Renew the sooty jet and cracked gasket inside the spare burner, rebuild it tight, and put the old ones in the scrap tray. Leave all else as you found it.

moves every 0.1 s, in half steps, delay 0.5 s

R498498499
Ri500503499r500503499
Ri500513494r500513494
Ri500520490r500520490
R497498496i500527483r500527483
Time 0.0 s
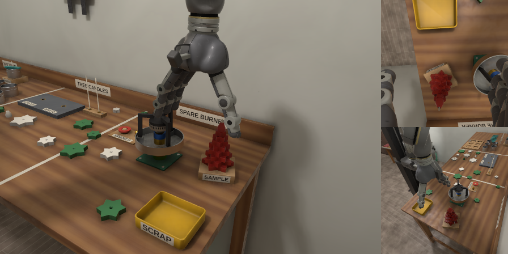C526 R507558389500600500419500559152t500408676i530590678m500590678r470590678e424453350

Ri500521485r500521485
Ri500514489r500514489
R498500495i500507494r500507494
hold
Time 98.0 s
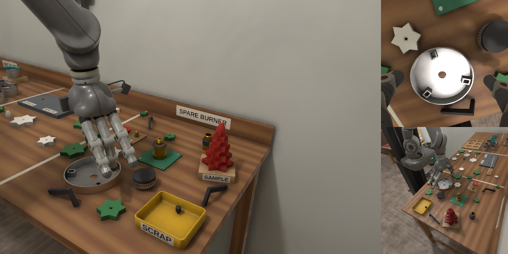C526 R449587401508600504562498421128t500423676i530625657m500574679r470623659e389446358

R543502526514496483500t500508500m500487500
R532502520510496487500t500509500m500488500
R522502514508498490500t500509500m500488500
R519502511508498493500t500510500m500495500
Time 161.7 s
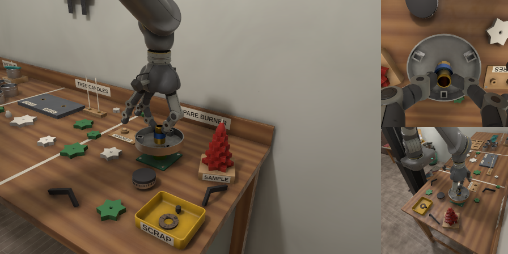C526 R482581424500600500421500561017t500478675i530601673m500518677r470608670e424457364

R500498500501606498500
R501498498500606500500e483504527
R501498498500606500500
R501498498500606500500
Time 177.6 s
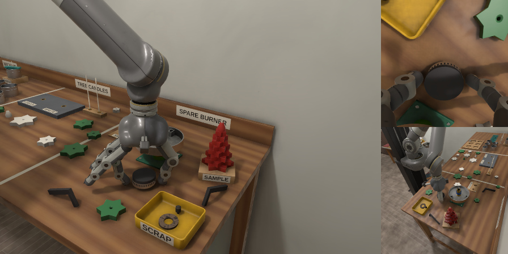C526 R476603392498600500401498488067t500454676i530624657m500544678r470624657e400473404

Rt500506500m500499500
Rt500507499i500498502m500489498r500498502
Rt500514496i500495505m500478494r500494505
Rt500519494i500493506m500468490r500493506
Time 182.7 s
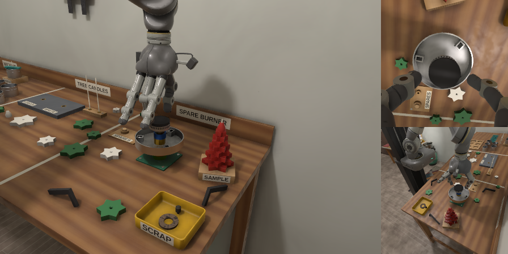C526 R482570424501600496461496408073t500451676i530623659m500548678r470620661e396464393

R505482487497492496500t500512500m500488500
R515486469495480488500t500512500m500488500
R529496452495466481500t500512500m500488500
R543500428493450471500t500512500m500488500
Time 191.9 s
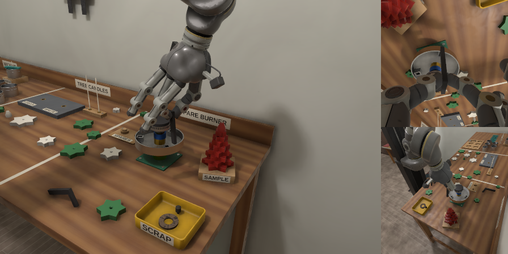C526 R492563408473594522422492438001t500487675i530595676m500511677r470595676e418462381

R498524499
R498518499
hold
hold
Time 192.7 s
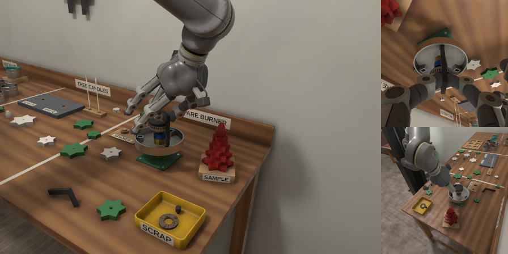C526 R490568411472590535413492451001t500487675i530595676m500511677r470595676e420462380

R497514498
hold
R498500499
hold
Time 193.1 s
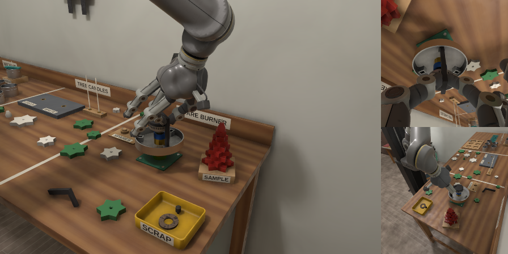C526 R489571411471590534414491450001t500487675i530595676m500511677r470595676e421463381

R498500499
Rt500516492m500474487
R498502499t500506498m500491497
Rt500499500m500501500
Rt500498500m500502500
R498500499t500497500m500502500
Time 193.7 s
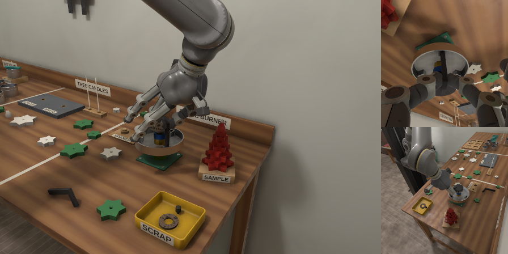C526 R489573411471590534414491450001t500487675i530595676m500511677r470595676e422465382

Rt500496500m500503500
R498494499t500490500i500515492m500509500r500514493
R498482499t500492500i500520489m500508500r500520489
R498470499i500520488m500505500r500520488
R498462499i500515489r500516489
R496462503500496500500i500511491r500511491
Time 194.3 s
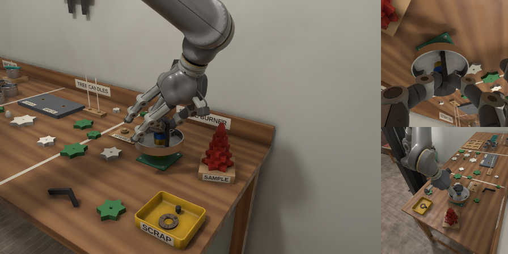C526 R489573411471590534414491450007t500484675i530595676m500515678r470595676e422465382

R493476512496484495500r500507494
R489492528489468491500
R484500550481446485500i500502498
R478500565477426476500r500501499
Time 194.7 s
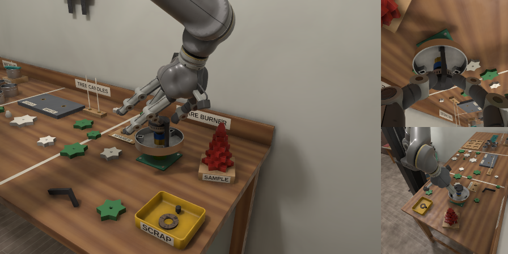C526 R489569411471590534414491451023t500476675i530615665m500522678r470615665e421463381

R471498578477412467500
R466498586481402460500
R463500587489396455500
R462500584497396452500
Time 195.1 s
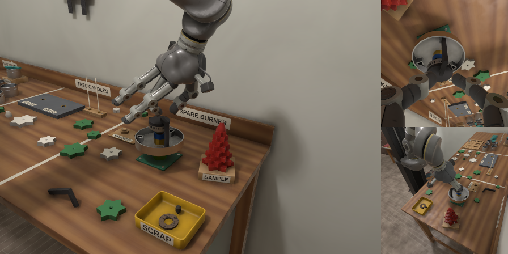C526 R488564415470593523424492436023t500476675i530624658m500522678r470624658e418462381

R463498580507400454500
R467500576514402458500
R469502572521404462500
R472502567527408467500
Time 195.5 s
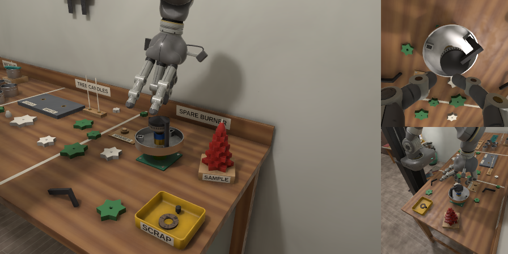C526 R482564432492599494481492402023t500475675i530624657m500522678r470624657e409463389

R478502552526426478500
R486506533521450487500
R491512525517464494500
R491512520515468494500
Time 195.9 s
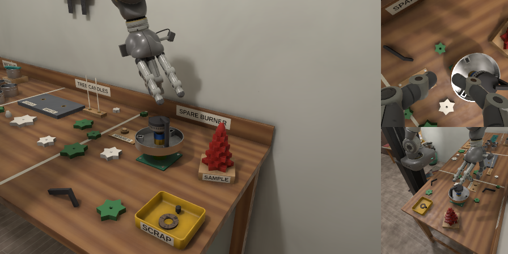C526 R476565451526596508554492416023t500475675i530625657m500522678r470624657e395457383

R492510518515470494500e533502486
R492510518516470495500e538504489
R493522517515472497500e550508493
R497534514513474498500e561516497
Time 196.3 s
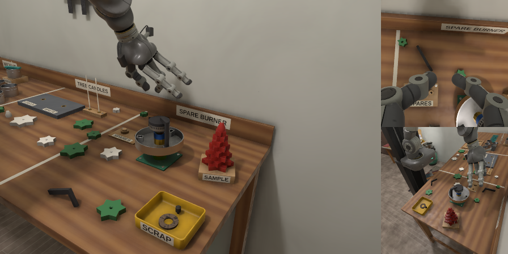C526 R472566462529588537587493451023t500475675i530624657m500522678r470624657e397452372

R497540514512476500500e568522497
R497542514512476500500e572526499
R496554511512480500500e580532501
R498572508509488500500
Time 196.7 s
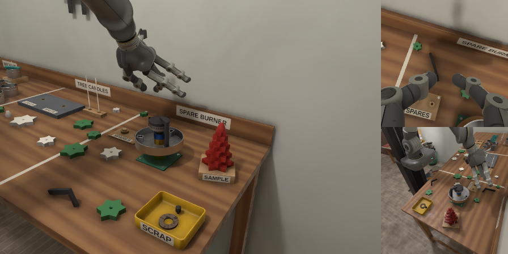C526 R469569468520582554597493475023t500475675i530625657m500522678r470624657e406452369

R501570503506494501500
R502552497
R499528493
R497510496
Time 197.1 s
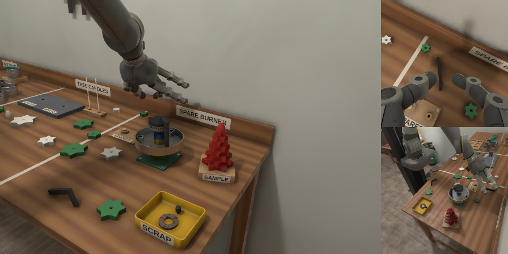C526 R468577472511578562599492491023t500475675i530625657m500522678r470624657e417456369

hold
hold
hold
hold
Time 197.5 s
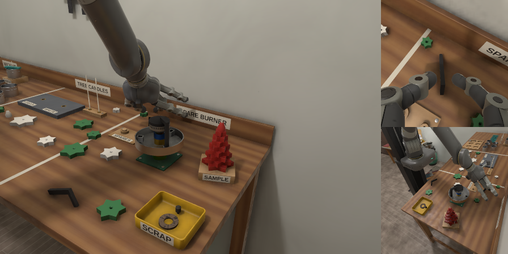C526 R468590473508576565600493496023t500475675i530625657m500522678r470624657e433464368

R498518499500498500500
R499532497500496500500
R501536498
R501528498
R498516499
hold
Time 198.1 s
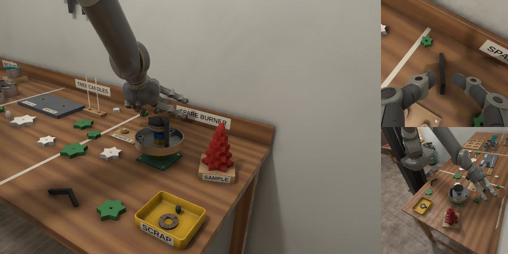C526 R469591473508576565600493496023t500475675i530625657m500522678r470624657e435464367

hold
hold
Rt500504500m500495500
hold
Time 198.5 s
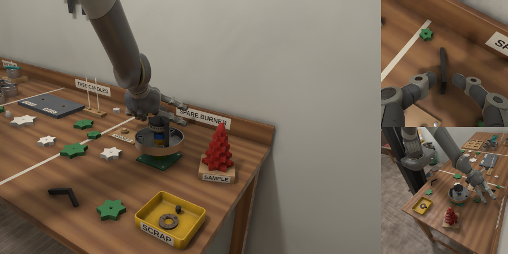C526 R469598473507576565600493497023t500475675i530625657m500522678r470624657e440469369

Rt500504500m500495500
Rt500504501m500495500
Rt500504501m500495500
Rt500504500m500495500
Rt500506500m500494500
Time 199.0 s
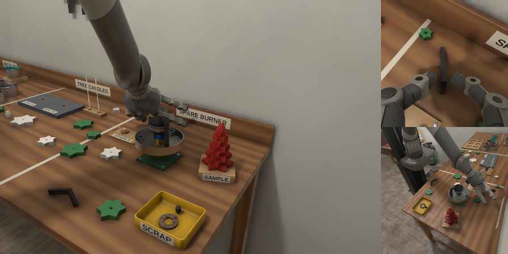C526 R469598473507576565600493497020t500477675i530625657m500520678r470624657e440469369

Rt500506500m500495500
Rt500501499m500498499
Rt500508496i500497503m500485493r500497503
Rt500517492i500493506m500472485r500493506
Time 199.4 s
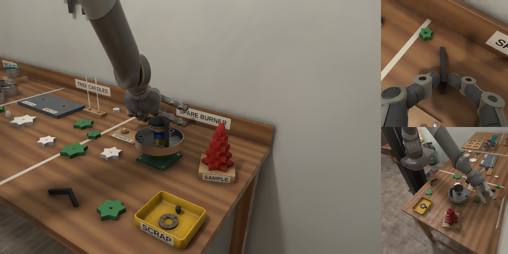C526 R469598473507576565600493497009t500481676i530625657m500514678r470624657e440469369

Rt500523488i500493506m500466479r500493506
R497494498i500492506m500467480r500492506
R498484499t500523489i500492506m500466481r500492506
R499476497498500499500t500522489i500492506m500466480r500492506e486488497
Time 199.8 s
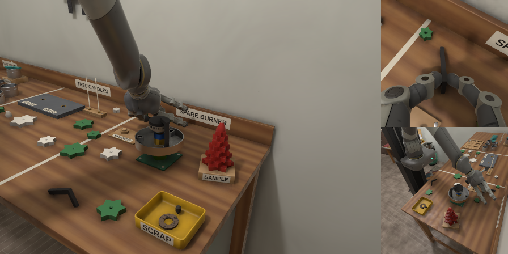C526 R469598473507576565600493497005t500484676i530624657m500512679r470624657e440469369

R499472493496502500500i500492505r500492505
R500468491493504501500i500492505r500492505
R501468489491504500500i500492505r500492505
R502468488488504500500i500492505r500492505
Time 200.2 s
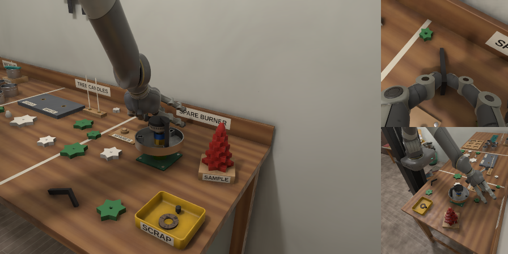C526 R469597473507576565600493497001t500486675i530616664m500510677r470616664e440469369

R507468483486508501500i500493504r500494503
R508466482481510501500e438484525
R509466480481510501500e448488519
R512466479481510501500i500498500r500497501e455492519
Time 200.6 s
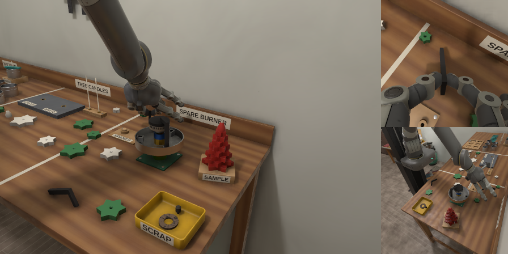C526 R470591471508578561600493495001t500486675i530606671m500510678r470606671e433464370

R509466480478510502500
R516462472470514504500i500498501r500496501
R524458461462520506500
R527458455457522508500
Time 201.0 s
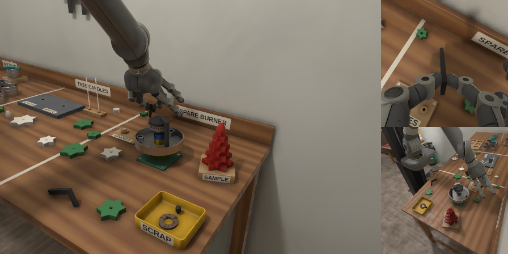C526 R471583468511585552599493491001t500486675i530599675m500510678r470599675e418459375

R528460454456522510500e506526542
R528468454455522511500e527536547
R532476451456524514500
R531484453455524516500
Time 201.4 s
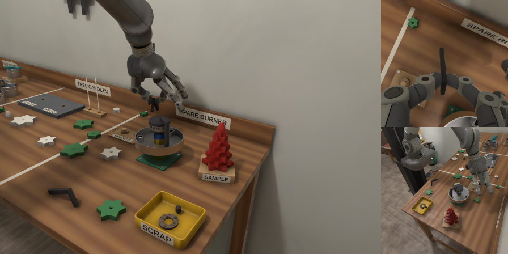C526 R475575462512593533598494482001t500486675i530597676m500510678r470595676e408457378

R530490455455522519500
R530496455458522522500
R527502455462522523500
R517506469473516515500
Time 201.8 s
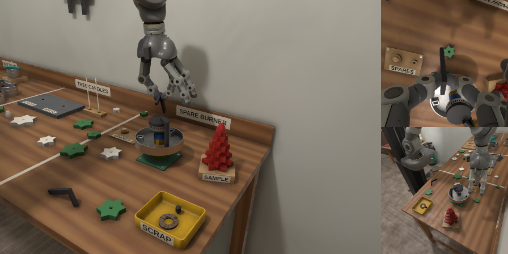C526 R482567451508600499594492467001t500486675i530596676m500510678r470594676e407461386

R507508483485508510500
R500508491
R500512496
R497518498
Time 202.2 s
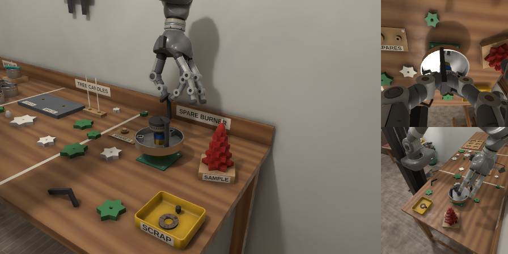C526 R489564440492594468588492453001t500486675i530596676m500510678r470594676e417475399

R496522500
R498516499
hold
hold
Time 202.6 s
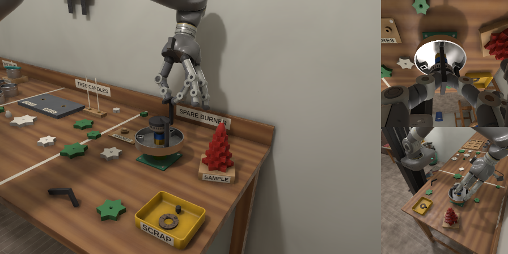C526 R491565436484590459585492449001t500486675i530596676m500510678r470594676e425484403

hold
R498508499498500499500
R497514498497500496500
R498510499
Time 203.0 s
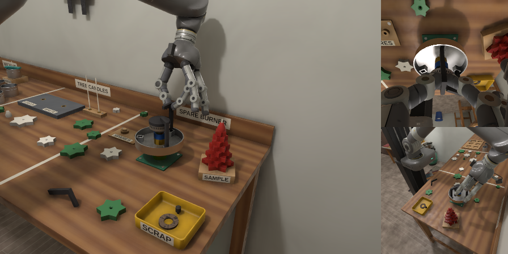C526 R491569436484590459586492449001t500486675i530596676m500510678r470594676e425486404

hold
hold
hold
R497510498
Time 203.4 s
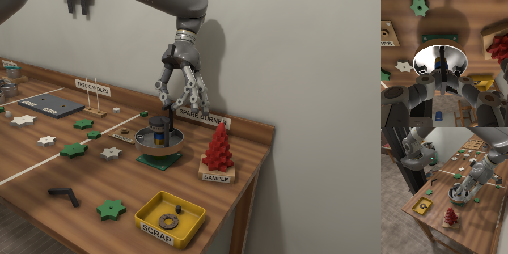C526 R491570436484590458586491449001t500486675i530596676m500510678r470594676e425486404

R497520498
R498516499
hold
hold
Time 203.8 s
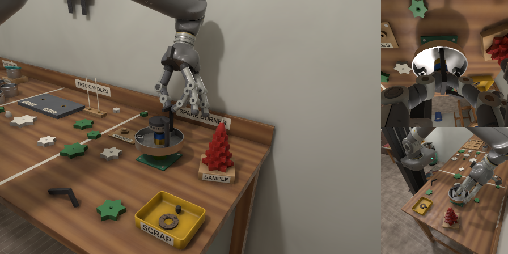C526 R491571436485590458585490449001t500486675i530596676m500510678r470594676e425486405

hold
hold
R499502497t500517492i500499500m500474486
R499504497t500506498i500499500m500490496
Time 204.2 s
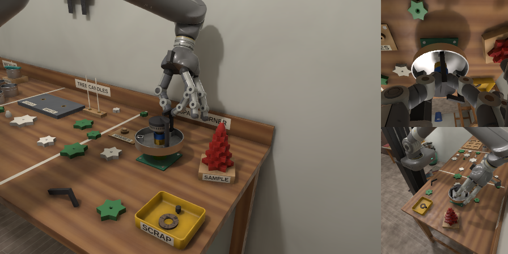C526 R491573436485590458585490449001t500486675i530596676m500510678r470594676e425487405

R497502498t500499500i500501500m500501500
R497500498t500498500i500501500m500502500
Rt500497500m500502500
R499496497t500496500m500503500
R498484499t500490500i500514492m500510500r500514493
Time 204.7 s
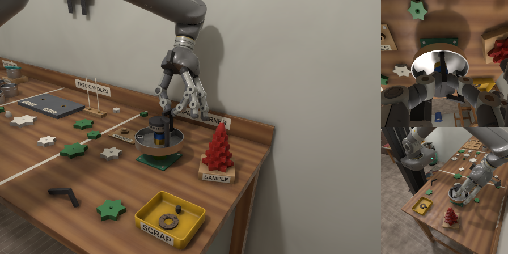C526 R491574436485590458585490449001t500485675i530595676m500510678r470594676e425487405

R498472499t500492500i500521487m500509500r500517491
R498462499t500495500i500520487r500521488
R496460495502498501500t500499500i500515489r500514490
R488472484506490497500i500509492r500512491
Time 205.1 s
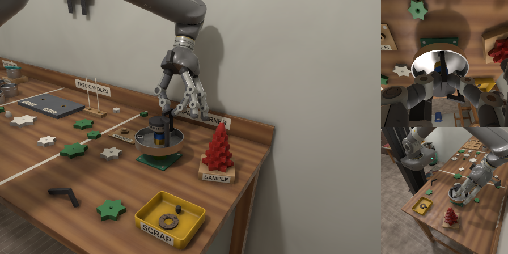C526 R490574436485590458585490449007t500483675i530596676m500513678r470594676e425487405

R477488471510480494500i500506495r500508493
R465494460516474493500r500506495
R461498455521468491500i500502498
R458498452523466492500e435420427
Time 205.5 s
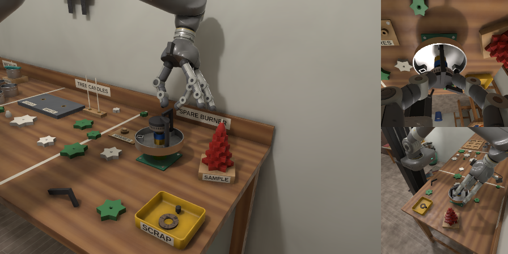C526 R490567436486590458586490449024t500475676i530616664m500522678r470614666e424485404

R456496448524464493500
R455498445526462494500
R455500441527462497500
R452500439529460498500
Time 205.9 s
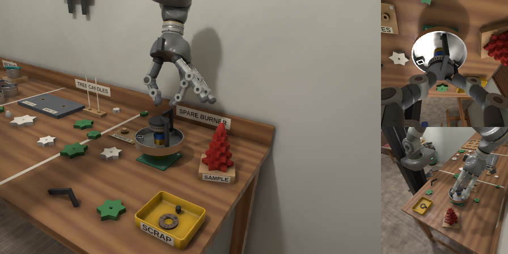C526 R485564430495594466592491463024t500475676i530624657m500523678r470623658e416472396

R449500435531456501500
R448498430532454504500
R449500431531454506500
R454502435528458511500
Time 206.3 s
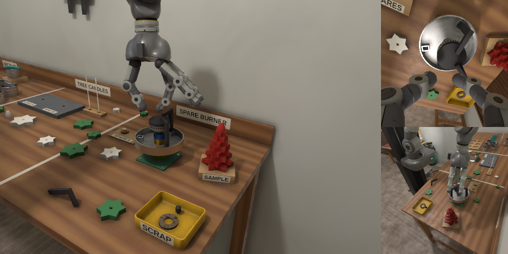C526 R476564419507599486599491489024t500475676i530624657m500523678r470624657e403454376

R457502442524460514500
R460502444524460514500
R460504444524462514500
R459512445521464516500
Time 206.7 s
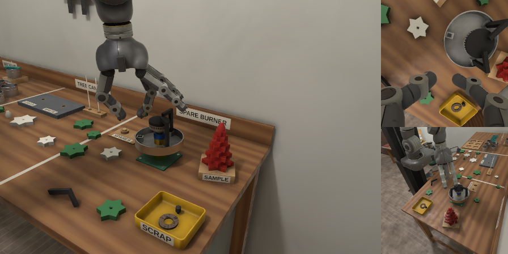C526 R465564405506599512597491522024t500475676i530624657m500523678r470624657e394445348

R460520448520462518500
R462524449519462520500
R464532450516464520500
R467550452514466519500
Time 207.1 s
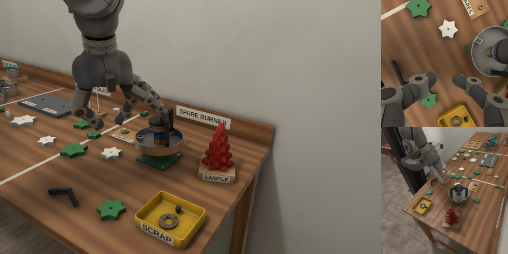C526 R455565392491594532587492549024t500475676i530624657m500523678r470624657e389444333

R470564456513466518500
R476572466509474517500e606544598
R481576476505482512500
R487564486502490505500
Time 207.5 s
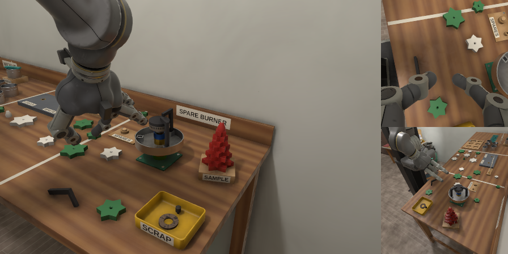C526 R446569381469586541570492571024t500475676i530624657m500523678r470624657e393444337

R494542494
R497522496
hold
hold
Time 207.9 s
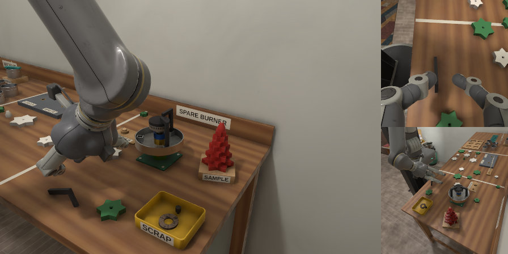C526 R440583372450577539554493584024t500475676i530624657m500523678r470624657e412450356

hold
R498514499
R498528499
R498532499
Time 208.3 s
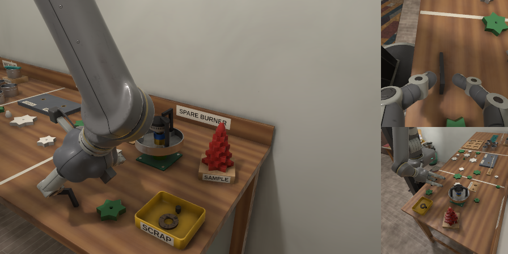C526 R439591371447576538552493585024t500475676i530624657m500523678r470624657e423457364

R498526499500502500500
R497516498
hold
hold
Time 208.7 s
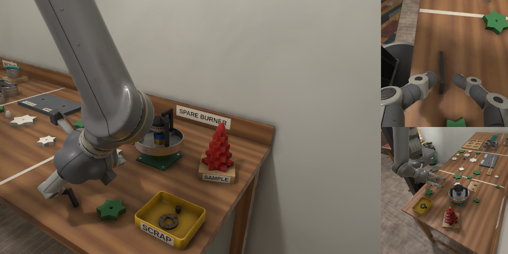C526 R439593371448576538552493585024t500475676i530624657m500523678r470624657e424457364

hold
Rt500504500m500495500
hold
Rt500504500m500495500
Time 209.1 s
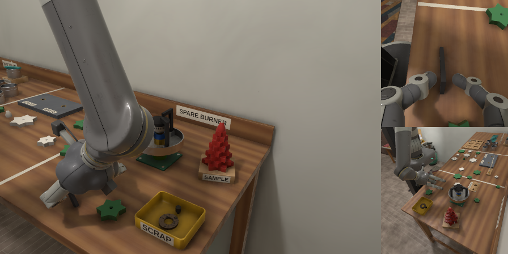C526 R439598371448576539553493585024t500475676i530624657m500523678r470624657e429461367

Rt500504500m500495500
Rt500504500m500495500
Rt500504500m500495500
Rt500504500m500495500
Rt500504500m500495500
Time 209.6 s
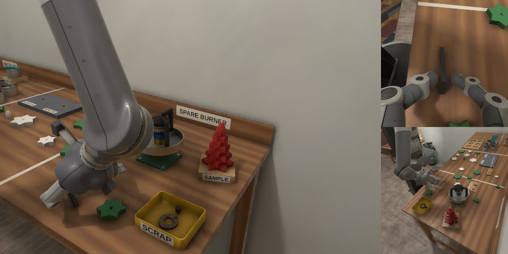C526 R439598371448576538553493585018t500478676i530624657m500520678r470624657e429461367

Rt500499500m500494500
Rt500507497i500498502m500487494r500498502
R498500499t500516493i500496504m500475487r500495504
Rt500524488i500493506m500467479r500493506
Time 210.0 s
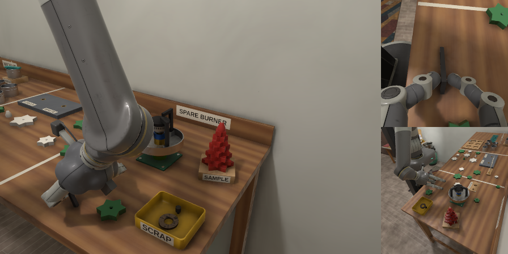C526 R439598371448576538553493585009t500482676i530624657m500514678r470624657e429461367

R498494499t500523489i500492506m500469481r500492506
R498484499t500523489i500492506m500467480r500492506
R501468503499498497500i500492506r500492506
R505450512497496494500i500492505r500492505
